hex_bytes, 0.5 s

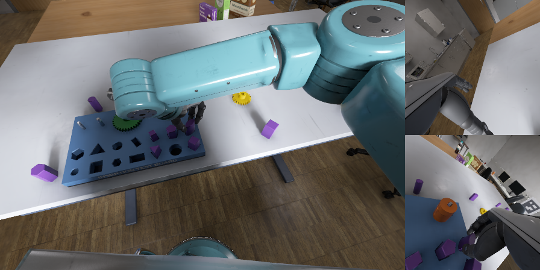R -38 364 280, 2 100 0, 59 -1 81, 22, tips 14 28 124, 21 64 125, 3 67 125. L -503 206 216, 0 100 0, 87 0 -49, 96, tips 15 12 123, 21 -106 124, 4 -106 125. Camera 427, 0 83 55, 100 0 0

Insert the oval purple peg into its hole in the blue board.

7FF80689F800800800ED1800800800800800800800800800800800800800800800000800800800800800800800800800
